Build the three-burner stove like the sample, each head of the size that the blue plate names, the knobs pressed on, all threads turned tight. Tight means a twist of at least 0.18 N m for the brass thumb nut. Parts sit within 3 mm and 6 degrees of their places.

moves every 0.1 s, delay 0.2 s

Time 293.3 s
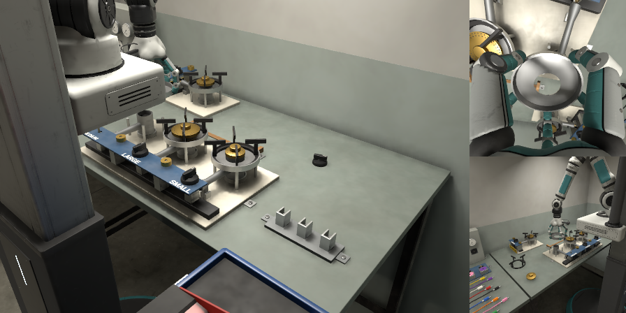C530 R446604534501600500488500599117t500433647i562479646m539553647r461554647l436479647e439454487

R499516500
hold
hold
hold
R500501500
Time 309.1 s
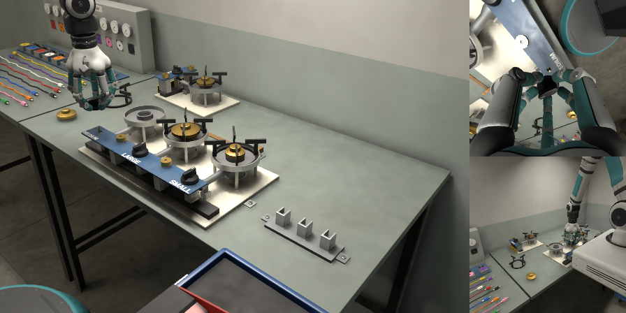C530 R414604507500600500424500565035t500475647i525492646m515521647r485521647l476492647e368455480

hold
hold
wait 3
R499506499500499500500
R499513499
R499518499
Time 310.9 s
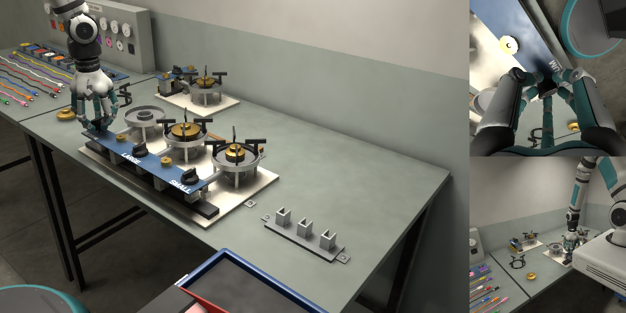C530 R414619507500600500423500564035t500475647i525492646m515521647r485521647l476492647e378463486

Ri496501499m497495497r504495497l506502497
Rt500505498m497494497r505495497l507502497
hold
R499500499i495502498
R499491498m496495498
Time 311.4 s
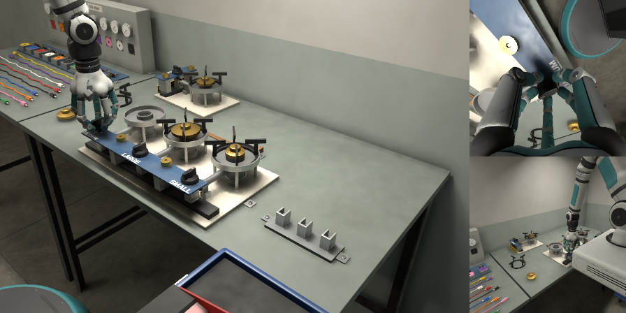C530 R414619507500600500423500564035t500475647i525492646m515521646r485521646l476492646e378463486

R499481498
R499474499
R499473499
R500478499
R500485499
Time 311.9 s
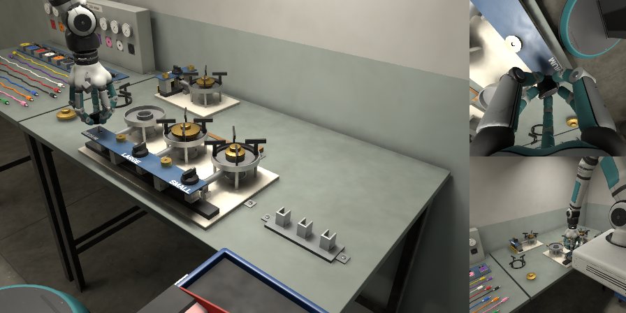C530 R413612507500600500423500564035t500475647i525492646m516521646r486521646l476492646e373459483

R500493499
hold
Rm495495497r503494497
hold
hold
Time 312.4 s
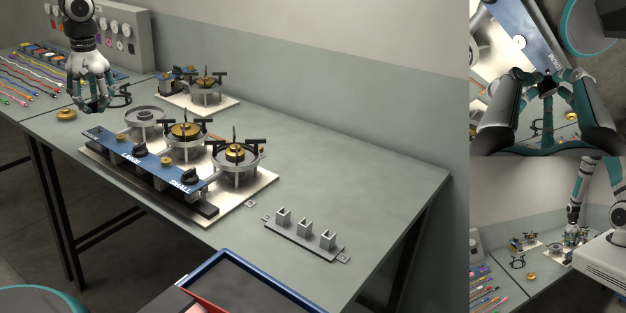C530 R413606507500600500423500564035t500475647i525492646m516521646r486521646l476492646e368456481

hold
hold
R499506500t500504499i496501499m497496499r502496499l505502499
R499513500
R500518500l505502498
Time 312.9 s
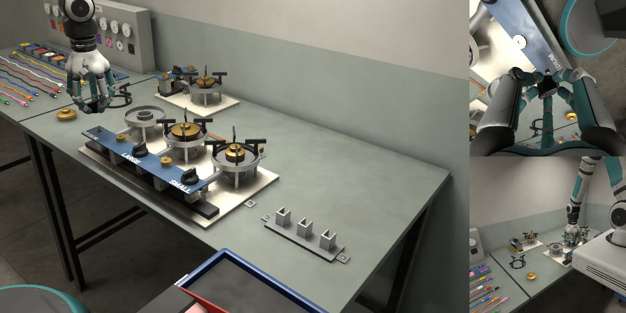C530 R413606507500600500423500564035t500475647i525492646m515521646r485521646l476492646e369456481

R500519499500501500500m497495498r503495498
R500518499
R500515499
R499510499
R499505499
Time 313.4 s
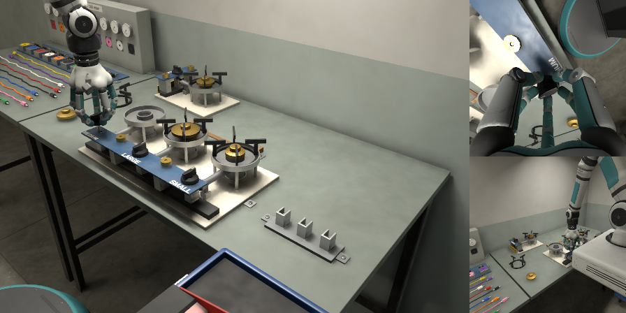C530 R413616507499600499424500565035t500475647i525492647m516521647r485521647l476492647e375461485

R499502499
R500502499
R500503499
R500503499
hold
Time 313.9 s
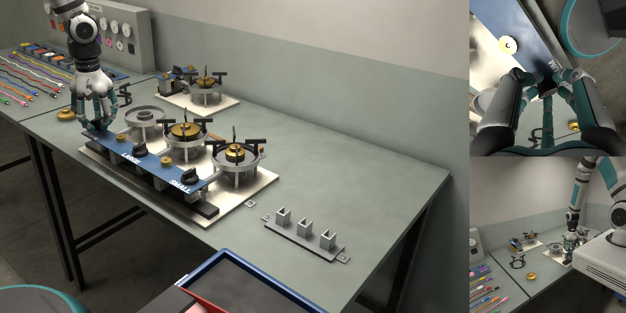C530 R413618507500600500424500565035t500475647i525492647m516521647r485521647l476492647e378463486

hold
hold
R499503499t500507497i493502497m494493496r505493496l508502496
R499507499i492502497l509502496
R500509499m494492496
R500509499l509503496
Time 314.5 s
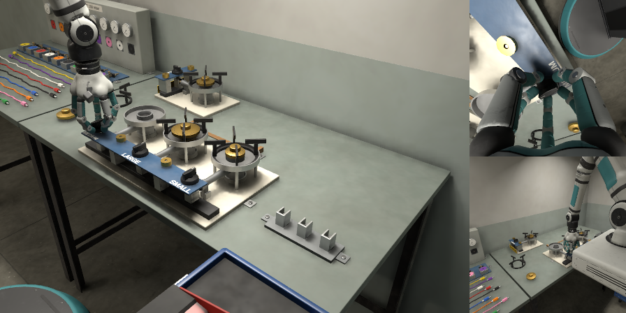C530 R413620507500600500424500565035t500475647i525492647m516521647r485521647l476492647e379464487

R499510499501500500500t500507497i491502496m493492495r505492496
R499513499t500509496i490503495m493491495r506491496l510504496
R500512499500500501500t500510496i488503495m492490495r506490495l511504495
R499511499t500510496r507490495
R499505499i488503495m492489495
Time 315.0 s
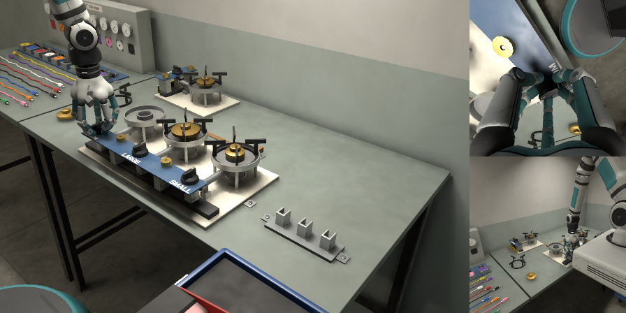C530 R413622507500600500424500565034t500476646i525493646m516521646r486521646l477493646e381465488

R499500499
R499497499
R499494499
hold
hold
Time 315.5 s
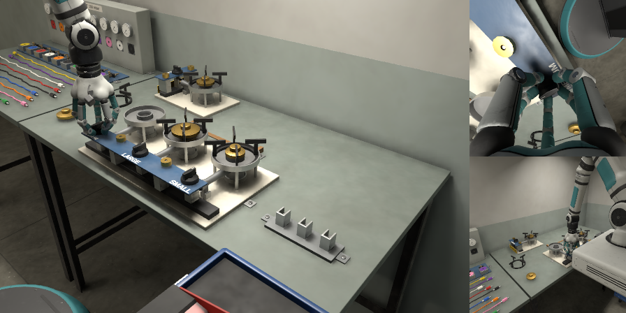C530 R413622507499600500424499565034t500476647i524493646m515521646r486521646l477493646e380465487

R500498499
R500500499t500507497i491502496m494492496r506492496l509503496
Rt500502499i497501499m498497499r502497499l503501499
Rt500499500i501500500m501500500r500501500l499500500
Rm500501500
Rt500499500i501500500m500501500r499501500l499500500
Rm500501500
Rt500497500i503499500m502502500r498502500l497499500
